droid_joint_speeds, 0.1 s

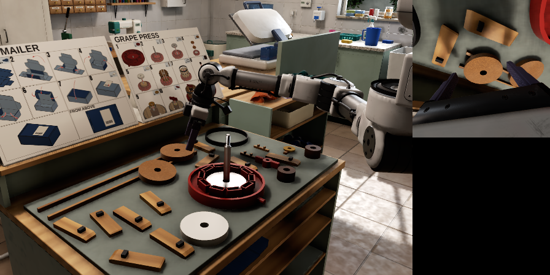R joints 54 88 -84 82 -88 79 -18, 860 -92 957, 21 20 -96, -71 71 -1, 110. Torso joints 670. Base. Camera 94 712 1412, 61 -70 -37, -75 -66 2

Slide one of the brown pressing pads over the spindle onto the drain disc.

[-0.01, -0.03, -0.03, -0.01, -0.03, -0.03, 0.00, 0.00, 0.000, 0.000, 0.000, 0.00]
